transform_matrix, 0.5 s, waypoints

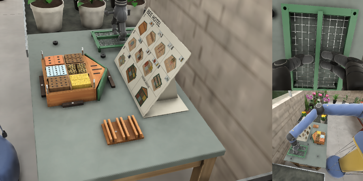R 900 -107 27, 0 1 -100, 16 99 1, 21, tips 0 -24 158, 15 20 160, -15 20 160. Base. Camera 281 -1409 754, 40 69 -60, 89 -45 7
matrix: -0.988 0.156 0.000 0.900 0.156 0.988 0.008 -0.107 0.002 0.008 -1.000 0.027; gripper: 0.021; thumb: 0.000 -0.024 0.158; index: 0.015 0.020 0.160; middle: -0.015 0.020 0.160
base: 0.000 0.000 0.000

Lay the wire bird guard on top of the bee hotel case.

matrix: -0.986 0.165 -0.002 0.900 0.165 0.986 0.010 -0.108 0.003 0.009 -1.000 0.026; gripper: 0.009; thumb: 0.000 -0.018 0.158; index: 0.015 0.017 0.160; middle: -0.015 0.017 0.160
